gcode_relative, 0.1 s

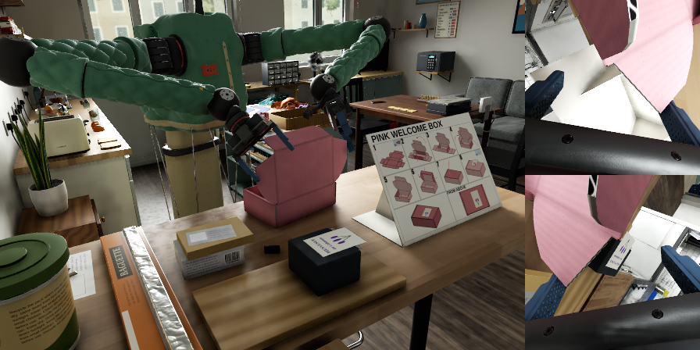R 764 -297 217, 74 12 -66, 48 59 65, 110. L 795 -6 216, 70 -28 -66, -35 68 -65, 110. Base. Camera 1420 -914 526, -70 62 -36, 68 73 -5

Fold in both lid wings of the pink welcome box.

T1 G91 G1 X-6.9 Y4.0 Z0.2 A0.2 B1.4 C0.0 S110.0
T2 G91 G1 X-7.5 Y-2.0 Z0.2 A-0.1 B1.5 C0.0 S109.8
